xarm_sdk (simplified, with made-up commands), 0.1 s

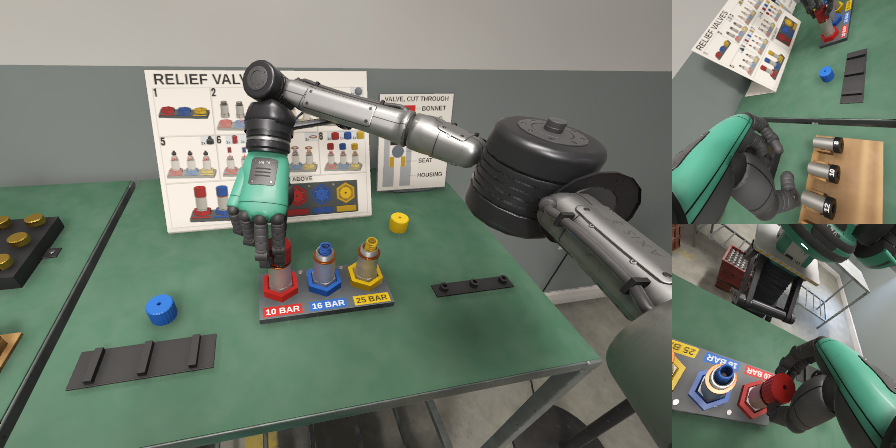R 500 -98 102, 0 -1 -100, -91 42 0, 33, tips 15 22 125, 24 71 126, 6 71 126, -10 40 66, -21 39 59. L 521 361 152, 0 0 -100, -51 86 0, 13, tips 17 -27 107, 17 -67 108, 6 -43 74, -10 -41 66, -22 -40 59. Base. Head -22 31. Camera 150 -33 433, 71 -32 -63, -37 -93 6
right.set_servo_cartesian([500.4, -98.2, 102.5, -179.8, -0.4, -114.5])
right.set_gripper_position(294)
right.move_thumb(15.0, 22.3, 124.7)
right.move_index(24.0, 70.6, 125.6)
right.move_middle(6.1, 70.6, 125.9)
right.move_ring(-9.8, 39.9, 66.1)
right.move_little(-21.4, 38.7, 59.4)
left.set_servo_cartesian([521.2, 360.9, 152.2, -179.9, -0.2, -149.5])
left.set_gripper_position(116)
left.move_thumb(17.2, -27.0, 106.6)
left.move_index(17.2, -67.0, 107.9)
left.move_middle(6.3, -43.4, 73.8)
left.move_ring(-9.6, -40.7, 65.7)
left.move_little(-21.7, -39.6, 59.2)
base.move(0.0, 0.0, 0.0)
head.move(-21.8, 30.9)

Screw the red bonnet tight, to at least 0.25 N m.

right.set_servo_cartesian([500.5, -98.8, 101.6, -179.8, -0.4, -115.3])
right.set_gripper_position(150)
right.move_thumb(16.0, 34.8, 121.7)
right.move_index(23.0, 64.7, 124.1)
right.move_middle(6.1, 65.3, 123.4)
right.move_ring(-9.8, 39.9, 64.1)
right.move_little(-20.9, 39.2, 57.9)
left.set_servo_cartesian([521.3, 360.7, 152.2, -180.0, -0.2, -149.5])
left.move_index(17.0, -66.8, 107.9)
left.move_middle(6.3, -43.6, 73.2)
left.move_ring(-9.6, -40.7, 65.2)
left.move_little(-21.5, -39.6, 59.3)
base.move(0.0, 0.1, 0.0)
head.move(-21.7, 30.9)
